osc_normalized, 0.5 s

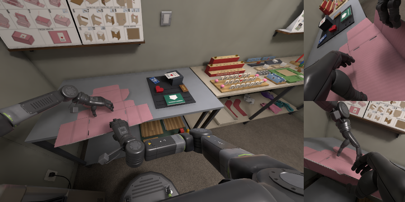R 380 129 875, 40 44 -80, 87 11 49, 36, tips 15 21 124, 21 72 125, 4 73 125, -13 72 121, -28 75 109. L 543 202 847, 0 0 -100, -24 97 0, 90, tips 15 6 124, 21 -99 126, 4 -99 126, -12 -100 122, -28 -100 105. Base. Head -12 44. Camera 93 -15 1380, 67 -15 -73, -21 -98 1

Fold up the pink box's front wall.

[0.067, 0.029, -0.129, 0.000, 0.000, 0.000, 0.24, 0.000, 0.000, 0.000, 0.000, 0.000, 0.000, 0.000, 0.000, 0.000, 0.000, 0.000, 0.000, 0.000, 0.000, 0.000, 0.000, 0.000, 0.000, 0.000, 0.000, 0.000, -0.86, 0.000, 0.000, 0.000, 0.000, 0.000, 0.000, 0.000, 0.000, 0.000, 0.000, 0.000, 0.000, 0.000, 0.000, 0.000, 0.000, 0.000, 0.000, 0.000, 0.000]
